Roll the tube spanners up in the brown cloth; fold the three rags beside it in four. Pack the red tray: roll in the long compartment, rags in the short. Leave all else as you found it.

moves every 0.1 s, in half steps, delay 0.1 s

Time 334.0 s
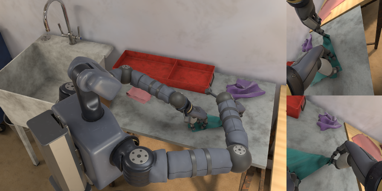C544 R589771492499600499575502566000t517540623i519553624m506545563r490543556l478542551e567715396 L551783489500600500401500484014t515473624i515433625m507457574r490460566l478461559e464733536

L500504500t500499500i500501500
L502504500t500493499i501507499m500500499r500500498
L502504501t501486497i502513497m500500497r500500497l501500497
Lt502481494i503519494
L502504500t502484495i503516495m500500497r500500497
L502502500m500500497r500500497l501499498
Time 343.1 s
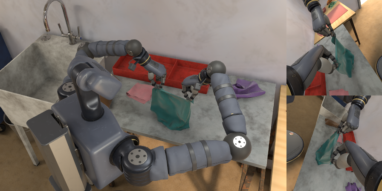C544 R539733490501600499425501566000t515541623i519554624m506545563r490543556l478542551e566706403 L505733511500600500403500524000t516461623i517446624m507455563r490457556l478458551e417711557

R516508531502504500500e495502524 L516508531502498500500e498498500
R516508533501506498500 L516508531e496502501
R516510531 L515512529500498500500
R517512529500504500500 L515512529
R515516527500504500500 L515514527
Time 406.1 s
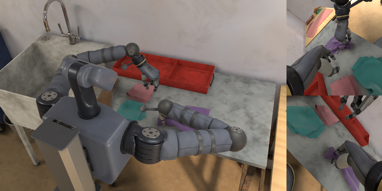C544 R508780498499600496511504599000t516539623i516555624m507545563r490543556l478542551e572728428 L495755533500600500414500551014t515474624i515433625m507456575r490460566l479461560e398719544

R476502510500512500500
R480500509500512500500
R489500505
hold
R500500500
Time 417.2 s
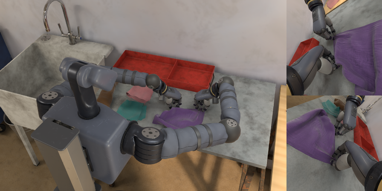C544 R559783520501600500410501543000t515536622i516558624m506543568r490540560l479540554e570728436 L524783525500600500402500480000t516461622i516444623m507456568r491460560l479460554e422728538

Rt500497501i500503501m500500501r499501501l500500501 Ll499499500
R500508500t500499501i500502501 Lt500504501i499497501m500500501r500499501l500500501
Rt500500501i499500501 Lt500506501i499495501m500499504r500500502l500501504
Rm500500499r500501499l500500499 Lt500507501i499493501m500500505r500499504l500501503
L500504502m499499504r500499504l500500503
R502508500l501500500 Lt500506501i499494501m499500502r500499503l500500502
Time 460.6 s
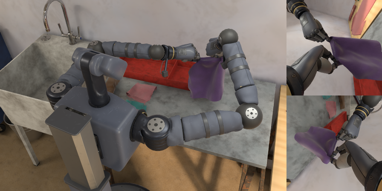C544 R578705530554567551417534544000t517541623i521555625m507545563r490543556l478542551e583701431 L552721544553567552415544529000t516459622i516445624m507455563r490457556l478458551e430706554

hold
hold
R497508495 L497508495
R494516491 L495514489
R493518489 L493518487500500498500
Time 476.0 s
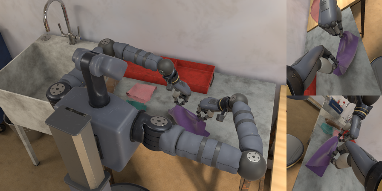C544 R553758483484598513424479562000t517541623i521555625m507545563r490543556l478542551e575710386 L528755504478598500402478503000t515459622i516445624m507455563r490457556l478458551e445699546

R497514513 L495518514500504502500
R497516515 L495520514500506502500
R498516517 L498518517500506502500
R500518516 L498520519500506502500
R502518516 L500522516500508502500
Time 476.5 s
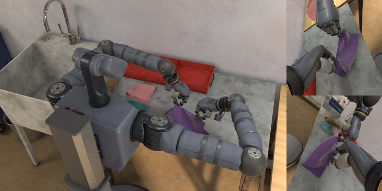C544 R553762487484598513424479562000t517541623i521555625m507545563r490543556l478542551e577712390 L527759508477597502403477507000t515459622i516445624m507455563r490457556l478458551e444702547

R502518516 L500522516500508502500
R504518516 L502522518500508500500
R504520516 L504522517500508500500
R506520517 L506524517500508500500
R511520518 L510524516500510500500
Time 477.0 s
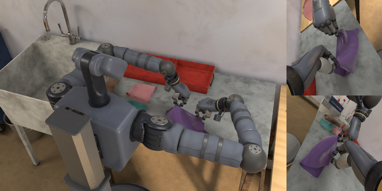C544 R554768492484598513424479562000t517541623i521555625m507545563r490543556l478542551e579714396 L528766513476597504404476515000t515459622i516445624m507455563r490457556l478458551e444708547

R513522519 L511526520500512500500
R513524519 L513526521500512500500
R511524520 L513524519500512500500
R512522516 L512522516500512500500
R511518510 L509522510500512500500
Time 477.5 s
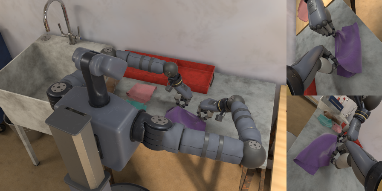C544 R557774497484598513424479562000t517541623i521555625m507545563r490543556l478542551e580717400 L532773518476597506406476525000t515459622i516445624m507455563r490457556l478458551e445712547

R507516504 L507520502500514498500
R508514498500500498500 L508518498499516496500
R513512493497500495500 L511516493499516494500
R518510491494500491500 L516514490498516490500
R520508491493500489500 L518512489495516489500e505518495
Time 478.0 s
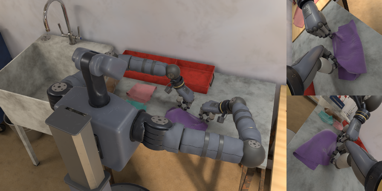C544 R560778497486598511424482562000t517541623i521555625m507545563r490543556l478542551e581718402 L535778518481598508410479539000t515459622i516445624m507455563r490457556l478458551e447718545

R518506489491500490500 L516510490495516489500e505518495
R516506490492500492500 L516508490495516489500e503520495
R514506488494500491500 L514506488494514491500e503518495
R514506488493500489500 L514504488494512491500
R512504489492500492500 L512504489496510491500
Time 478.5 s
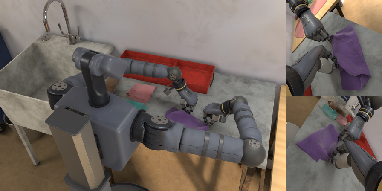C544 R565780493495600504423494563000t517541623i521555625m507545563r490543556l478542551e581718402 L540780514491599505415490552000t515459622i516445624m507455563r490457556l478458551e448723544

R510502491494500493500 L510502491496508493500
R507502494497500495500
hold
R500500500 L500500500
hold
R500500502
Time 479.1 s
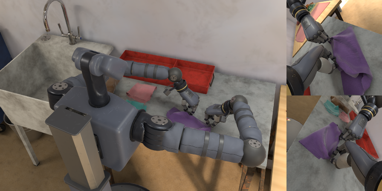C544 R568781492500600500423500563000t517541623i521555625m507545563r490543556l478542551e581717402 L542781513496600503418495557000t515459622i516445624m507455563r490457556l478458551e448726543

R504498509500498500500 L504500507500502500500
R511496518 L510498516500502498500
R516496523500496500500e506496525 L514498523
R517496527e506502534 L516498525498500499500
R520496530500496498500e506504532 L519498526497500497500
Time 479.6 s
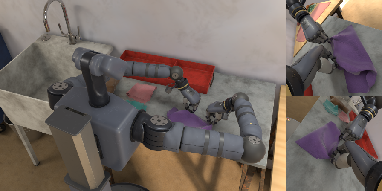C544 R571780497500600500421500561000t517541623i521555625m507545563r490543556l478542551e582718408 L545781517497600502418496557000t515459622i516445624m507455563r490457556l478458551e450727541

R522500530e505506536 L519498526
R524498531500496500500 L519500526499500496500
R524500531500494500500 L521500528497498495500
R524502531500494500500 L523504527497498495500
R526504531500494500500 L523504525
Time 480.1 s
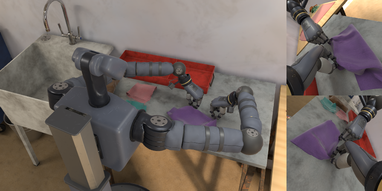C544 R577780504500600500419500558000t517541623i521555625m507545563r490543556l478542551e583719416 L550781524500600500418500557000t515459622i516445624m507455563r490457556l478458551e453728539

R525506525 L522504521499498496500
R524506521500498498500 L520506516
R518510514 L515508511500500498500
R514512509 L512510507
R509508504 L507506504
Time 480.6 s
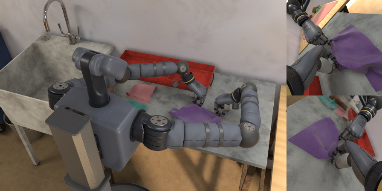C544 R583782510500600499417500556000t517541623i521554625m507545563r490543556l478542551e583722425 L556783528502600498417503556000t515459622i516445624m507455563r490457556l478458551e458729533

R502502501
hold
hold
hold
L499500502498498499500
L497500503497498497500t501492497i502509497m500500502r500501502l500501501
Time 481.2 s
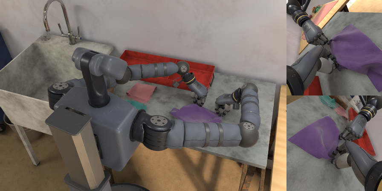C544 R584783510500600500417501556000t517541623i521554625m507545563r490543556l478542551e583722426 L556783529503600498417503556000t515459622i516445624m507455563r490457556l478458551e459730532

L491502506t500502500i500499500m500501504r500502507l501501503
L487500507500500498500t500510502i499492502m500501509r500502506l501502507
L487500507t499513502i498489501m500501506l501501505
L489500507i498491501r500500502l500501502
L491500506t500509501i499493500m500500502r500500502l500500502
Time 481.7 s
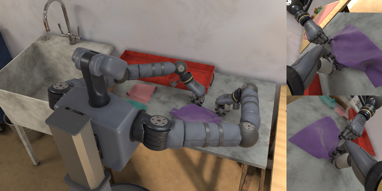C544 R584783510500600500417501556000t517541623i521554625m507545563r490543556l478542551e583722426 L554783530505600497417506555005t515467624i516438625m507456570r490459562l479460557e456731535

L489502507t501507500i500497500m500500502r500500502
L490502509i500499500m500500502r500500502
L490502509t500505500m500500502r500500502l500500501
L489502507t500504501
L489502507t500503501e490494511
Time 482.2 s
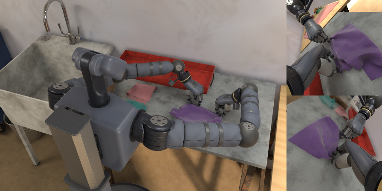C544 R584783510500600500417501556000t517541623i521554625m507545563r490543556l478542551e583722426 L552783532505600497417506555015t515474624i515432625m507457573r490460565l478460559e453731538

Lr500500501l501500501
L497502503
hold
hold
L498494500500500502500t499504501i500501500
L498490500501500504500t500498500i501505499r500500499l500500499
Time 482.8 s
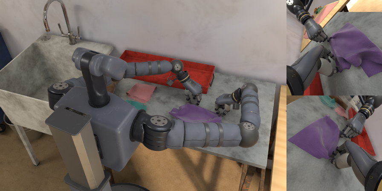C544 R583783510500600500417500556000t517541623i521555625m507545563r490543556l478542551e583722426 L550783533504600497417505555013t515473624i515432625m507457574r490460566l479461560e452730539

L500488500503500505500t500499500i500501500r500501500l500501500
L500490498503500505500t500495499i500504499r500500499l500500499
L495492495503502503500t500501500i500498500r500500501l500500501
L488496493t500497499i500503499r500500499l500500499
L488500495500500502500t501493499i501506499m500500497r500500497l500500498
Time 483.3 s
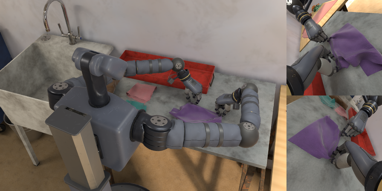C544 R584783510500600500417501556000t517541623i521554625m507545563r490543556l478542551e583722426 L549780532500600500417500556011t515472624i515435625m507456574r490460566l479461560e452728540

L495506497t501488497i501511497
L500510500i502510498m500500497r500500497l501500497
L500514500t499507502i499493502m499500502r500500502l500500502
Lr500500502l500500502
L500502500
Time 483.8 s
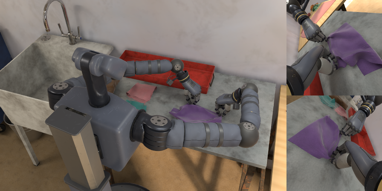C544 R584783510500600500417501556000t517541623i521554625m507545563r490543556l478542551e583722426 L548782532500600500417500556000t516463622i517444623m507457571r490460563l479461557e452729539

Lm500500502r500500502l500500501
Lt500502500
Lt500502500r500500501
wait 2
L500502500
hold
L500504500
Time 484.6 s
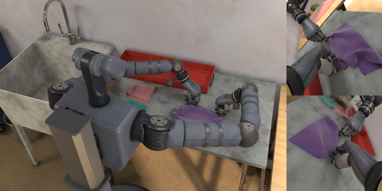C544 R584783510500600500417501556000t517541623i521554625m507545563r490543556l478542551e583722426 L548783532500600500417500556012t515473624i515434625m506456575r490460566l478461559e452729539

Lt500499500i500501500
Lt500494499i500506499m500500499r500500499l500500499
L502504500t501488497i501511497m500500497r500500497l501500497
L503504497t502482495i503517495
Lt502483494i503515494m500500497r500500497l501499497
L503500497t501488496m500500497r500500497l501500498
L503500497i501508497m500500497r500500497l500500498
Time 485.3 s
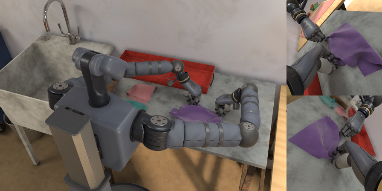C544 R584783510500600500417501556000t517541623i521554625m507545563r490543556l478542551e583722426 L549783532499600500417500556000t516459621i518448622m506456571r490460563l479460556e453729539

Lm500500497r500500497l500500498
L501502498t501491497i501509497m500500497r500500497l500500498
L503504497t501490496i501510496m500500497l500499498
Lt501489496m500500497r500499498l500499498
L502504500m500500497
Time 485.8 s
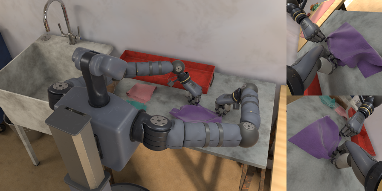C544 R584783510500600500417501556000t517541623i521554625m507545563r490543556l478542551e583722426 L549784531500600500417500556000t516458621i517448622m506456567r491460559l479460553e453729538

L504504499i502510496r499499498l500499499
Lm500499498r499499499l500499499
L502504500
Lt502488496i502511495r500498499
hold
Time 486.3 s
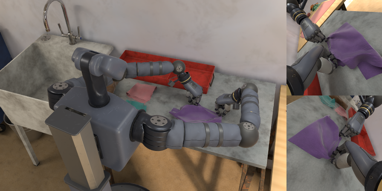C544 R583783510500600500417501556000t517541623i521554625m507545563r490543556l478542551e583722426 L550784531500600500417500556000t516458622i518449623m506455563r490458556l478458551e454729537

L500506500
hold
L500506498
hold
L500506500
hold
Lt501490496i500509496
L498504500497500495500t501494498i500506498
L494504501494500491500t501495499i500504499
L489504505496500493500t500499500i500501500m500500502r500500502l500500501
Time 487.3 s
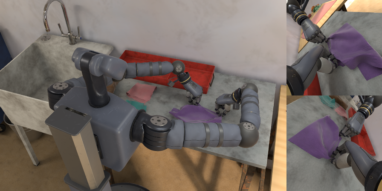C544 R584783510500600500417501556000t517541623i521554625m507545563r490543556l478542551e583722426 L550783530503600498417504556000t515458622i517447623m506455563r490457556l478458551e452731539

L487504507t500506502i499495501m500501507r500501504l500501503
L488504509t500516502i498486501m500501506r500501506l501502507
L489504507t500518502i498485501m500501508r500501504
L491504506t500518502
Lt499515502i499496501r500500502l500500502
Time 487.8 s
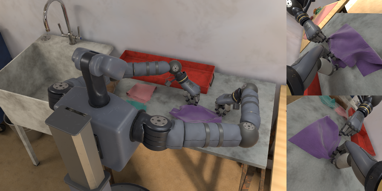C544 R584783510500600500417501556000t517541623i521554625m507545563r490543556l478542551e583722426 L548783532505600497417506556010t515469623i515432625m506457573r490459562l479461558e449731541

Lt500513502m500500502
Lt500511501i500501500r500500502
Lt500510501r500500502l500500501
hold
Lt500500501i500504500r500501501
L497508503501500504500t501493499i501509498m500500498r500501499l501500498
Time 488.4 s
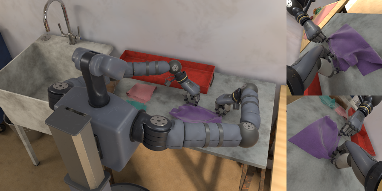C544 R583783510500600500417500556000t517541623i521554625m507545563r490543556l478542551e583722426 L548783532505600497417505556016t515475624i515433625m506457574r490459565l478461560e449731541

L499506504504500507500t501487497i502514496m500500497r500500497
L500506502504500509500t501488498m500500497l501500497
L500504502507500511500t500505502i499492502m500500502r500500502l500500501
Lt499511503m500500502r500500502
L500502500501500504500t499514503i498489503m500500502
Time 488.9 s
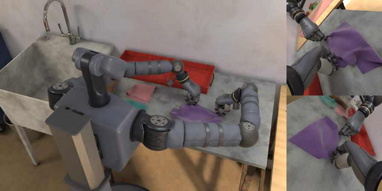C544 R584783510500600500417501556000t517541623i521554625m507545563r490543556l478542551e583722426 L547783532497600502417497556003t516467623i516440624m507457573r490459564l479461558e452729539

L498502500t499511502i499492502r500500501
L500504500500500500500t500502500i499492501
Lt500498499i499492501
L500504500t501496499i499492501
Lt500498500
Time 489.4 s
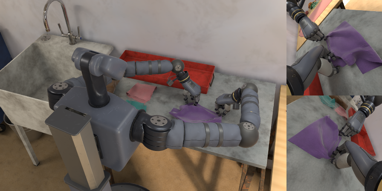C544 R583783510500600500417501556000t517541623i521554625m507545563r490543556l478542551e583722426 L547783532497600502417497556015t515475624i515433625m507457574r490459566l479461559e453729539

Li499493501
L500506500
hold
Lt500498500i499500501
L502506500t500494499i500503500
Lt500497500
L502508500t500495499i500504499
L502506500t501489497i502510497m500500498r500500498l500500498
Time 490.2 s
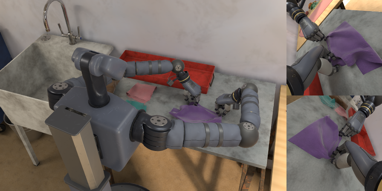C544 R584783510500600500417501556000t517541623i521554625m507545563r490543556l478542551e583722426 L548783532497600502417497556010t515471624i515434625m507457574r490459566l479461559e453729539

L502506500t502482494i503516495m500500497r500500497
L501506498t502484494i503515495m500500497l501500497
L503504497m500500497r500500497
Lt501491497i501508498m500500497r500500497l501499498
Lm500500497l500500498
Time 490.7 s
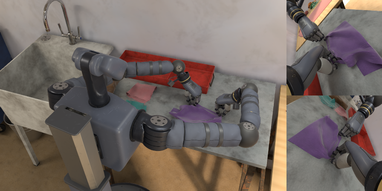C544 R583783510500600500417501556000t517541623i521554625m507545563r490543556l478542551e583722426 L548784531497600502417496556000t516460621i518445622m507457570r490460562l479460556e454729538

L500504500t501490497i501509497m500500497r500500497l500500498
Lt501489497i501510497m500500497l500500498
Lt500490497i500508497m500500497r500499497l500499498
Li501509497m500500497l500499498
Lt501487496i502511496m500499498
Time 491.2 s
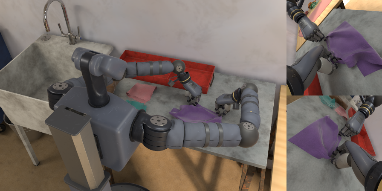C544 R583783510500600500417501556000t517541623i521554625m507545563r490543556l478542551e583722426 L548784531497600502417496556000t516460622i517445623m507457565r491459558l479460553e454729538

Lt501487495r499499499l500499499
L500504500t501486495m500499499l500499499
Li502512495m500499499r499499499
Lr500499499
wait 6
R500496500 L500498500
R500488500 L500492500500500498500
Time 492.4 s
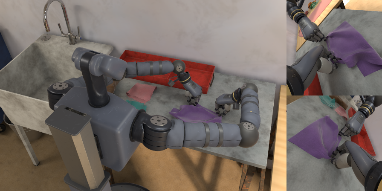C544 R583782510500600500417501556000t517541623i521554625m507545563r490543556l478542551e583722426 L548783531497600502417496556000t516460622i517445623m507455563r490457556l478458551e454729538

R502484501 L502484500
R500482500 L500478500498500499500t501486495
R498482500 L502476500497500497500
R500482500 L502478500i502513495
R500484500 L502482500500500498500
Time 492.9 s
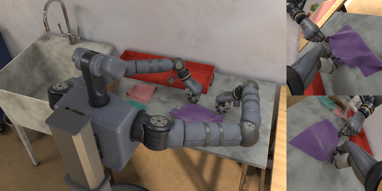C544 R584778511500600500417501556000t517541623i521554625m507545563r490543556l478542551e583721426 L549778531499600500417499556000t516460623i518445624m507455563r490457556l478458551e453727539

R500486500 L500486500t501486494
R500492500 L500490498i501514494
Lt500485494
L500500500
hold
hold
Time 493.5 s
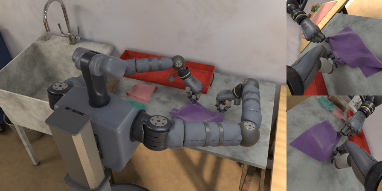C544 R584776511500600500417501556000t517541623i521554625m507545563r490543556l478542551e583720426 L549776531499600500417499556000t516460623i517445624m507455563r490457556l478458551e453726539

hold
R498486500504498499500 L498486500501500498500
R496470501507498496500 L496472501505498495500
R494462499507498496500 L494462501509498494500
R494460499509498496500e503482485 L492458502509498494500e482462521
R496458501509498494500 L492458502509498494500
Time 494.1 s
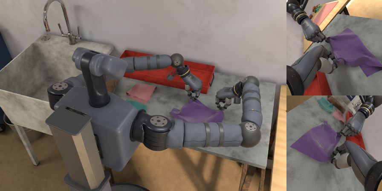C544 R583771511502600504416500555000t517541623i521554625m507545563r490543556l478542551e583719424 L549771531503600504417500555000t516460623i517445624m507455563r490457556l478458551e450724542

R495456503509498494500 L494456501511498493500
R493452504511498493500 L494454501511496493500
R495450503513498493500 L492452502511496493500
R494450501513498493500 L492452502511498493500
R495450503513498493500 L492450502513498493500
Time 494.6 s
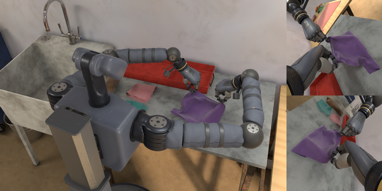C544 R582757512509598515415500553000t517541623i521554625m507545563r490543556l478542551e584714418 L547757532509598515415500553000t516460623i517445624m507455563r490457556l478458551e445713547

R495450505513498493500 L493450504513496493500
R493448506513498493500 L493452504513496493500e487460507
R496448507513498493500 L493452506515498492500e485458506
R498450511515498492500 L494452510515498492500
R499452513515498492500 L497454513513496493500
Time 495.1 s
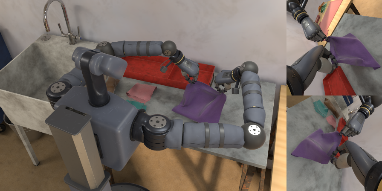C544 R581744514516595526414500552000t517541623i521554625m507545563r490543556l478542551e583711416 L546745534515595526414500551000t516460623i517445624m507455563r490457556l478458551e441704549

R500452516514498490500 L499454515512496491500
R500454518512498491500 L500456518512498491500
R501456520513498493500e500486508 L501458520513498493500
R503458522513498493500 L503462520513498493500
R505460521513498493500 L502464518512498491500
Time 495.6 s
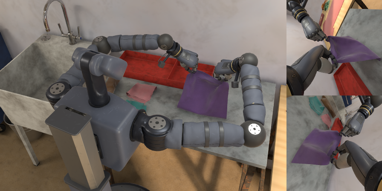C544 R581730519522590539413500550000t517541623i521554625m507545563r490543556l478542551e584709417 L546732539522590538412501548000t516460623i517445624m507455563r490457556l478458551e438697549

R505462521511498493500 L503466520512498491500
R503466522511498493500 L503468520511498493500
R505470519511498493500 L502472518509498494500
R504474516509500494500 L502476516509498494500
R500484508505500497500 L502486510
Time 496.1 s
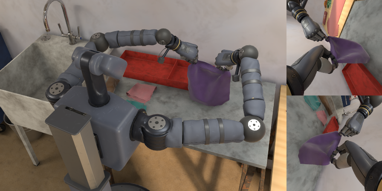C544 R583720525527583548412501548000t517541623i521554625m507545563r490543556l478542551e584707421 L547723544527584548412502547000t516460623i517445624m507455563r490457556l478458551e436693549

hold
hold
hold
hold
R500500500
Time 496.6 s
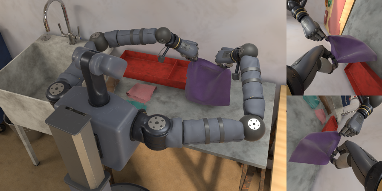C544 R583718526528582550412501548000t517541623i521554625m507545563r490543556l478542551e584707421 L547721546528582550411502546000t516460623i517445624m507455563r490457556l478458551e436692549

hold
hold
hold
hold
hold
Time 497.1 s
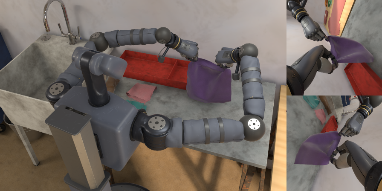C544 R583718526528582550412501548000t517541623i521554625m507545563r490543556l478542551e584707421 L547721546528582550411502546000t516460623i517445624m507455563r490457556l478458551e436692549

hold
hold
hold
hold
hold
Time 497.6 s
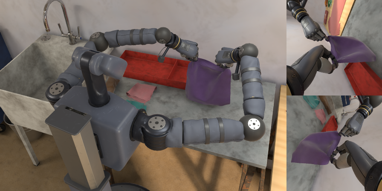C544 R583718526528582550412501548000t517541623i521554625m507545563r490543556l478542551e584707421 L547721546528582550411502546000t516460623i517445624m507455563r490457556l478458551e436692549

hold
R500508498 L498506499
R499518494 L495514497
R500524490 L495520495
R498526490 L494522491
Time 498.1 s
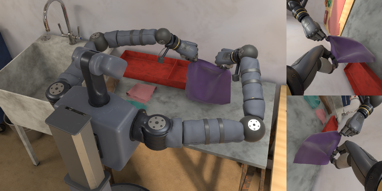C544 R583721526529582550412501548000t517541623i521555625m507545563r490543556l478542551e584708419 L547723545528582550411502546000t516460623i517445624m507455563r490457556l478458551e436694550

R497528488 L491522490e492500502
R495526487e499502480 L491522490e492500502
R494526485498500500500 L491524490
R494524483498500500500 L491524488499500502500
R491530482495500503500 L490524484495500503500
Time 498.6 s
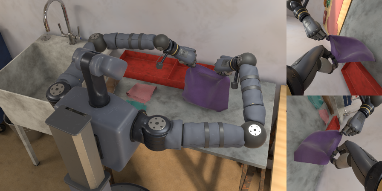C544 R582728522529582550412501548000t517541623i521554625m507545563r490543556l478542551e583709414 L545730542528582550411502546000t516460623i517445624m507455563r490457556l478458551e434695551

R489526480491500504500 L489524480491500506500
R489524478487500507500 L487524479490500509500
R489524478485500508500 L486524477488500509500
R489526480485500508500 L489524478485500508500
R489526480485500508500 L489524480487500507500
